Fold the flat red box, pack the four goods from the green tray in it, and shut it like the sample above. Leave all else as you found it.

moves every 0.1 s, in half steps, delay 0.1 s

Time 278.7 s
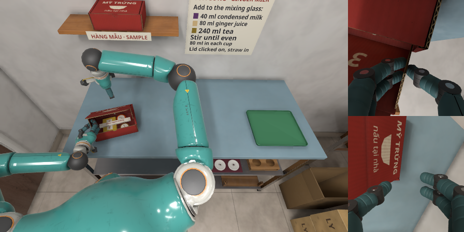C554 R423645385489594533457465583041t500470645i512528647m488529646e503597354 L396683364483530594405520477000t500508645i512493646m488491647e338642291

R435508468498518508500e442502485
R476518465499508504500
R502524463
R506524462
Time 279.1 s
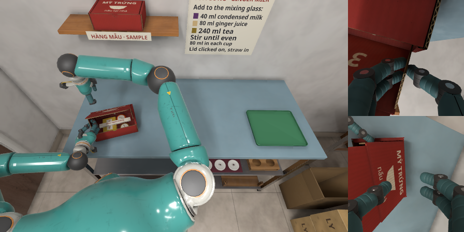C554 R409647378490594532471466589041t500470645i512528647m488529646e489597351 L396683364483530594405520477000t500508645i512493646m488491647e338642291

R506524462 Lt500493497m500516493
R505522464
R502516473 L500500500m500515494
R502508488
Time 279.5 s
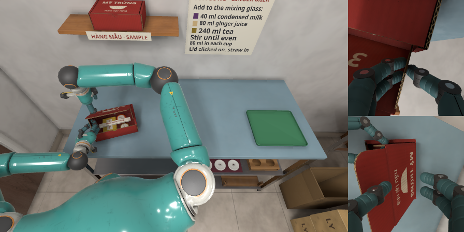C554 R411652369489594533471466589041t500470645i512528647m488529646e491599352 L396683364484530594405520477000t500508645i512493646m488491647e338642291

hold
hold
L501500498t500494497i500502499m500514494
Lt500497499i500501500m500506498
L499500496t500501500i500499500m500499500
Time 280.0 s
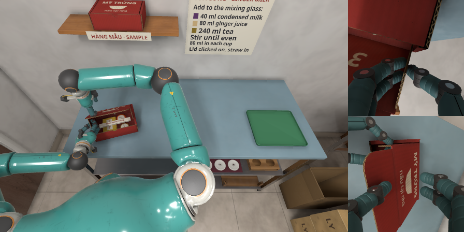C554 R411653368489594533471466589041t500470645i512528647m488529646e491599352 L396683364483530594405520477000t500508645i512493646m488491648e338642291

L499498496500502500500t500501500i500498500m500498500
L501498496t500503500i500496500m500497500
L502498494t500503499i500495500m500497499
L502492480501502503500t500510500i500490500m500491499
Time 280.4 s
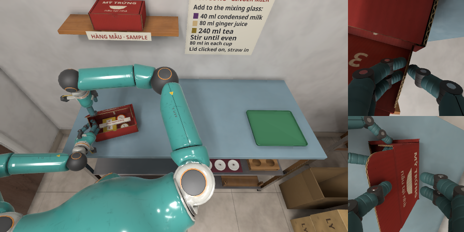C554 R411653368489594532471466589041t500470645i512528647m488529646e491599352 L396682363484530594405520478003t500511645i512492646m488489648e337642290

L503486465501506504500t500518500i500483500m500484499
L505484459499508504500t500524500i500476500m500478499
L500484462497504501500t500527500i500473500m500474499
L478490470487498487500t500528500i500471500m500472500
